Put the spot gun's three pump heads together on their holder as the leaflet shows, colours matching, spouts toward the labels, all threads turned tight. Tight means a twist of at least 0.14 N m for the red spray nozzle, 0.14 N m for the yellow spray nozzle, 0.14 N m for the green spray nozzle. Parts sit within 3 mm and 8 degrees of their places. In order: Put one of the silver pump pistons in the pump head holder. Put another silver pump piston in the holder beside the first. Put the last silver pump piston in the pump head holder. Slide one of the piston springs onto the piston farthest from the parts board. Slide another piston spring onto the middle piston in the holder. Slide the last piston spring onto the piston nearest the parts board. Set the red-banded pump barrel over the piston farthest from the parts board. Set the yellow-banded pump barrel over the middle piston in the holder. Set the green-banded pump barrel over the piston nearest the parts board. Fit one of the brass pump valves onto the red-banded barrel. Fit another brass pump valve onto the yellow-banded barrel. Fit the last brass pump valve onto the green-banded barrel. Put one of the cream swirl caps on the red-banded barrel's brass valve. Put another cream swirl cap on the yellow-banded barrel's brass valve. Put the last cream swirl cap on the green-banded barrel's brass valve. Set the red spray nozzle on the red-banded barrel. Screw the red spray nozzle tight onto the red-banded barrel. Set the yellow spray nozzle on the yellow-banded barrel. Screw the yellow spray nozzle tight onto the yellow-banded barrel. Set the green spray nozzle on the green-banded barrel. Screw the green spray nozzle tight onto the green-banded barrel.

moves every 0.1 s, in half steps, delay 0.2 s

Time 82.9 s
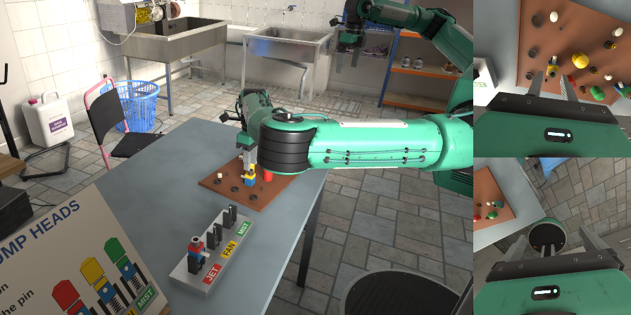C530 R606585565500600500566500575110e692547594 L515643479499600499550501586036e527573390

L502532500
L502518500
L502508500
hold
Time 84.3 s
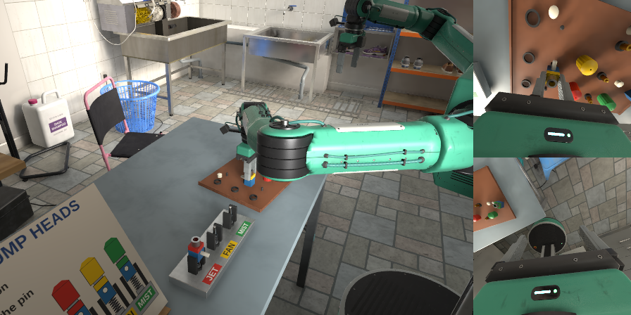C530 R606585565500600500566500575110e692547594 L515652479498600499551502586025e527577390

L495446475500518500500
L490454463500542500500
L486466454500564500500
L485476446500574500500
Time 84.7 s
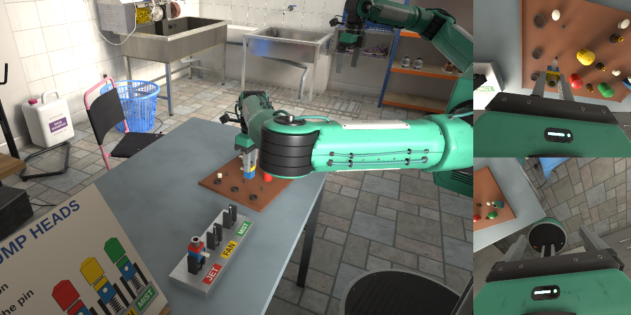C530 R606585565500600500566500575110e692547594 L514641475498600499560502580025e527573386

L482482441500576500500e515494452
L482484434500576500500e518496447
L482482434500578502500e520502447
L483482436500576502500e520500451
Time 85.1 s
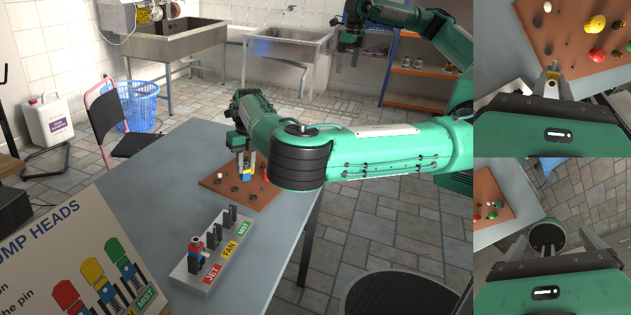C530 R606585565500600500566500575110e692547594 L509637463498600500594502535025e530572375

L481482437500576500500
L481484437498576500500
L483484436498578500500
L483484436500578500500
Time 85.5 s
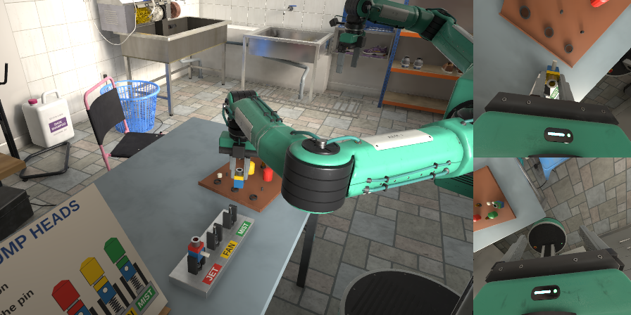C530 R606585565500600500566500575110e692547594 L505633448498600500597502477025e535572362

L483484436500576502500
L483482436500576502500
L483482436500578500500
L481484437500576500500
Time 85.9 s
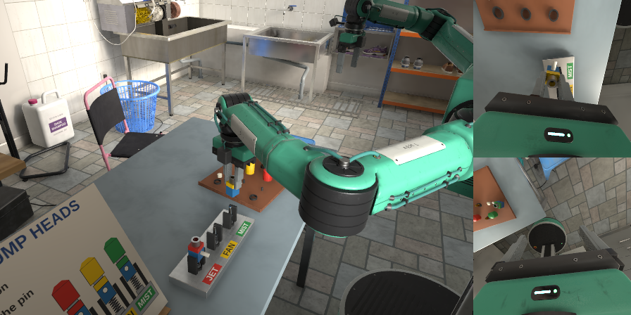C530 R606585565500600500566500575110e692547594 L501630434498600500568501426025e541574352

L481484437500576502500
L483482436500578502500
L483482438500578500500
L484488442498576500500
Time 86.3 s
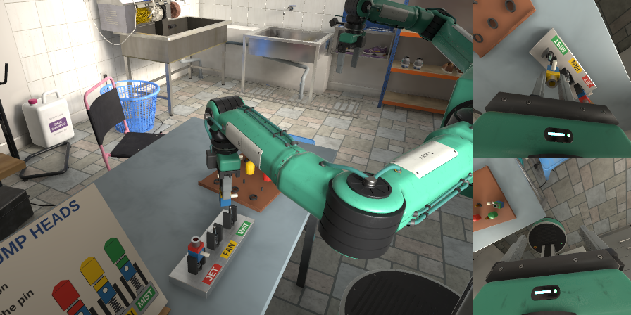C530 R606585565500600500566500575110e692547594 L496627419499600501515501401025e547576343

L485496448498570502500
L490514463500546502500
L496530478500520500500
L500528490
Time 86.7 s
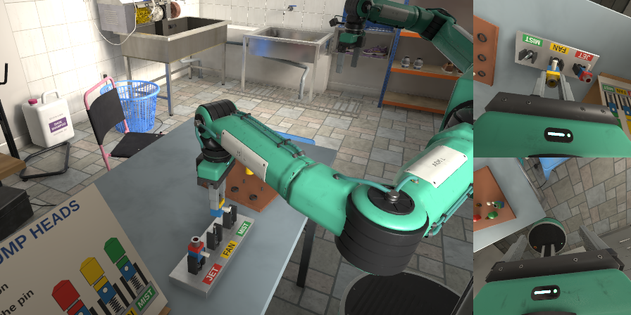C530 R606585565500600500566500575110e692547594 L493626407499600500462500407025e552577338

L502518498500502502500
hold
L502500502
hold
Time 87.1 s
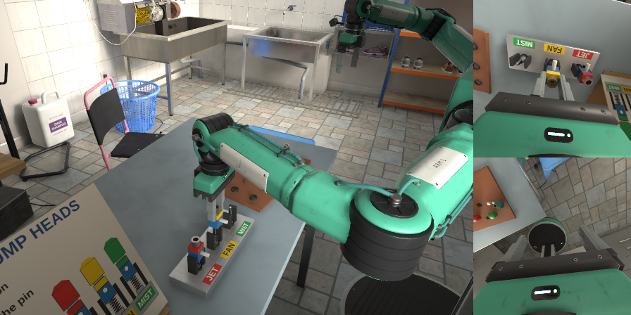C530 R606585565500600500566500575110e692547594 L492632405499600500457500410025e554577336

hold
hold
hold
L504496501
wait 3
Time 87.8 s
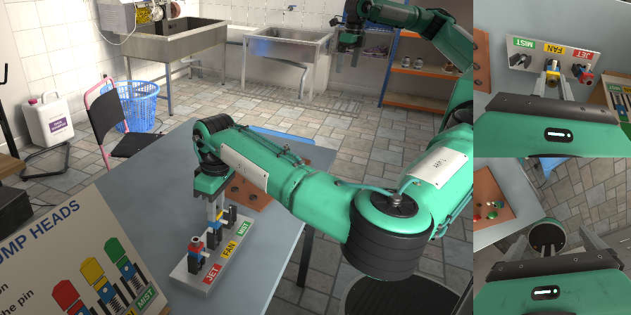C530 R606585565500600500566500575110e692547594 L492632405499600500457500410025e554577336

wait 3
L500502502
L498508500
L498510500
L500512500
L502518500
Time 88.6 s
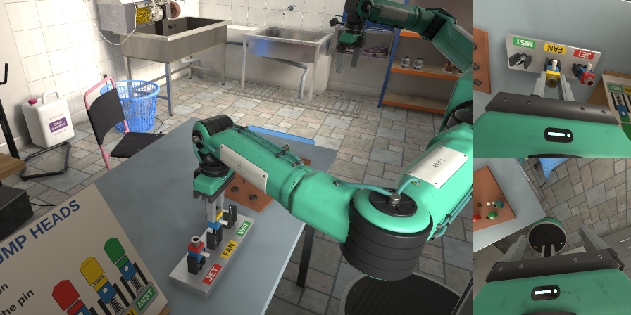C530 R606585565500600500566500575110e692547594 L492633405499600500457500410025e554577336

L504520499
L504518501
L502512500
L502506500
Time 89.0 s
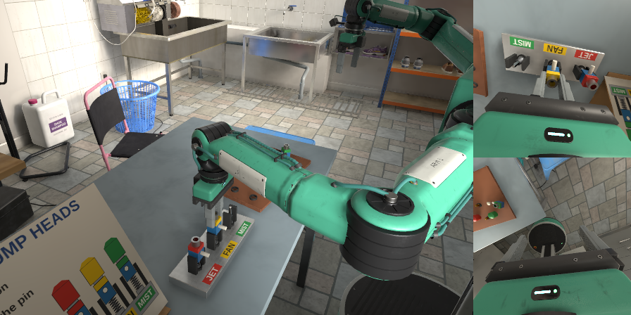C530 R606585565500600500566500575110e692547594 L491638405499600500457500410025e553578337

hold
hold
hold
hold
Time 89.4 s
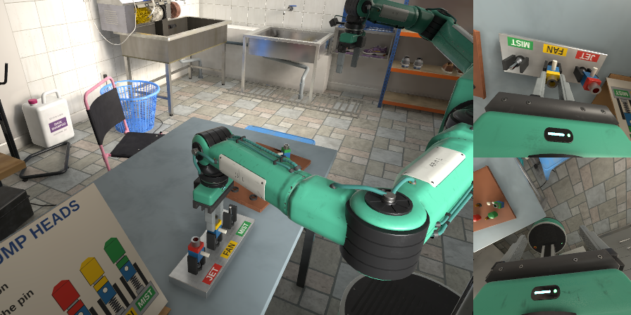C530 R606585565500600500566500575110e692547594 L491640405499600500457500410025e553578337

L502500500
hold
hold
L502500500500498500511
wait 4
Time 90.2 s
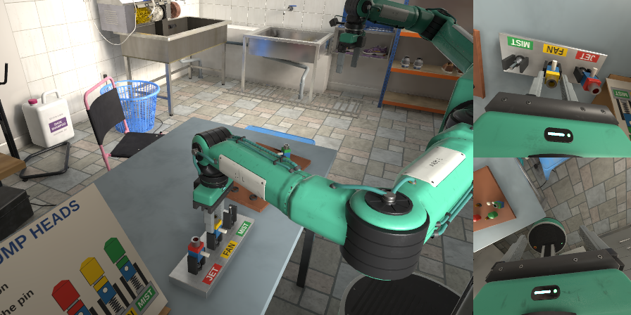C530 R606585565500600500566500575110e692547594 L491640405499600500458500409036e553578337

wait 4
L502496500
hold
hold
hold
L502480500
L502460502
L508438509
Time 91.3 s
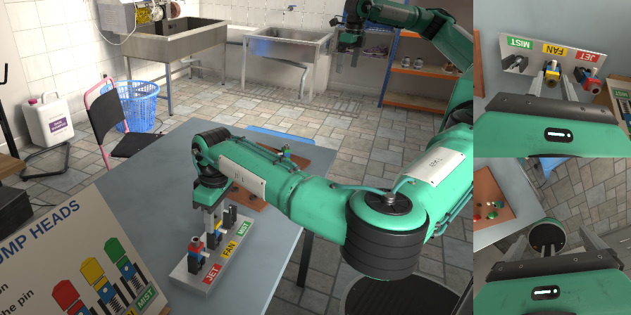C530 R606585565500600500566500575110e692547594 L491640405499600500458500409036e553578337

L515428521500498500500
L529450551500490500500
L541480581498484500500
L548498592498482498500
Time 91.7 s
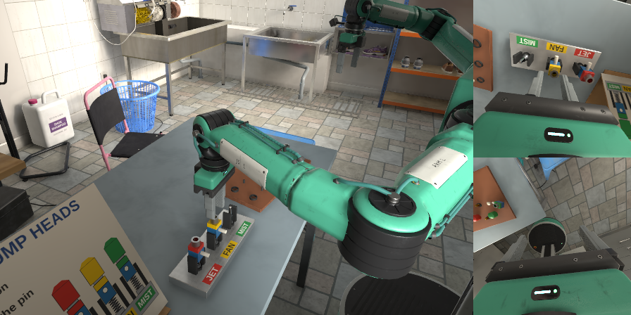C530 R606585565500600500566499575110e692547594 L492628407499600500459500409036e553577337

L550504596500482498500
L552504593500482500500e462492555
L552504593500482500500e459490560
L552502593500482500500e458494566
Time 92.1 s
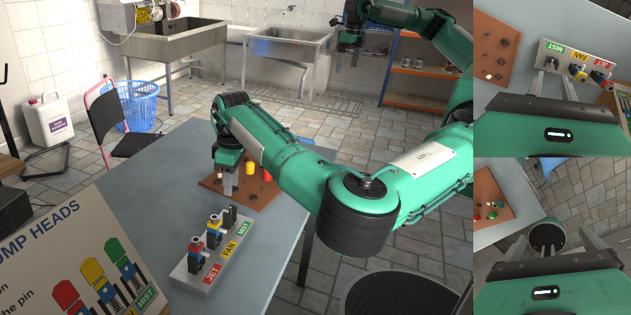C530 R606585565500600500566500575110e692547594 L501627427499600500471499404036e545576346

L550504596500482500500e459496570
L550504594502482500500e461496578
L550504594502482500500e464494581
L550504594500484500500
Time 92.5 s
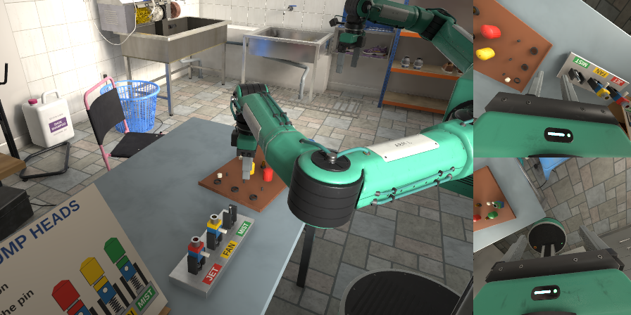C530 R606585565500600500566499575110e692547594 L512628448499600499485499401036e537575360

L550504594500484500500
L550504594500482500500
L550504594500482500500
L550504594502482500500
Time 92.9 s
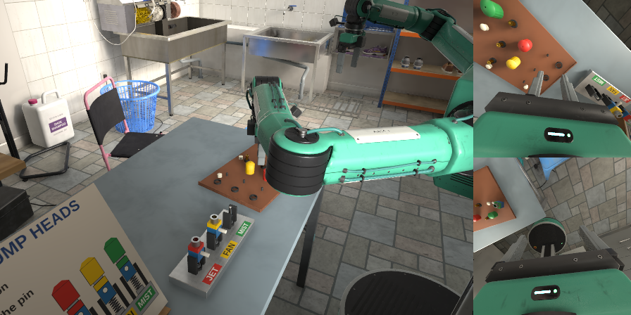C530 R606585565500600500566500575110e692547594 L523629470499600500498500400036e529574378

L550504592502484500500e488498600
L550504592500484500500e495494603
L550506594500482500500e500500606
L548506594500482500500e505506603
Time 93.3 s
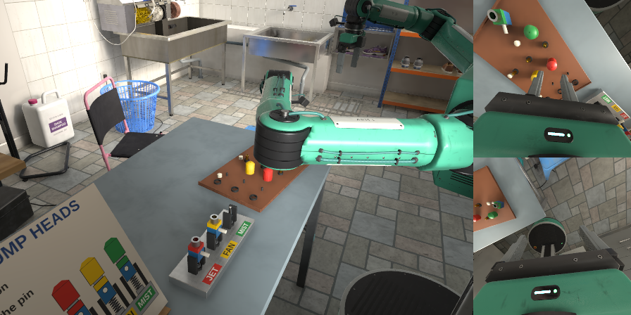C530 R606585565500600500566499575110e692547594 L533630491499600500512500401036e525574399

L548502592502482500500e511502602
L546508584500484500500e516504597
L540514575500486502500
L529526549502490502500
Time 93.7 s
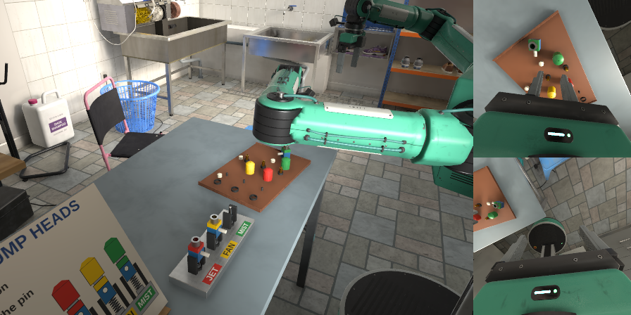C530 R606585565500600500566500575110e692547594 L544632512499600499526500403036e527574422

L515536523
L505534505
L500522500
hold
